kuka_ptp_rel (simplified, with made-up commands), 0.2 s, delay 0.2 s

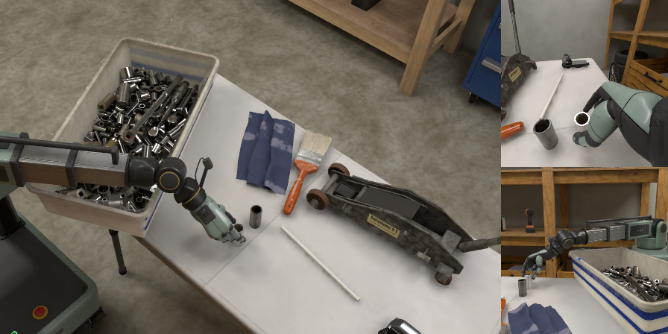R joints -38 87 102 102 -28 -44 86, 680 444 799, 24 52 -82, 91 -40 2, 29, tips 15 17 124, 15 77 126, 7 44 68, -10 42 60. Torso joints 474. Camera 1197 -208 2061, -38 51 -77, 76 65 5

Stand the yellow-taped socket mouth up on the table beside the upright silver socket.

PTP_REL {A1 0.05, A2 0.47, A3 -1.0, A4 -1.0, A5 0.26, A6 -0.39, A7 -0.37}
GRIP(32.7)
SET_ring({ring_x 0.0, ring_y -0.3, ring_z 1.2})
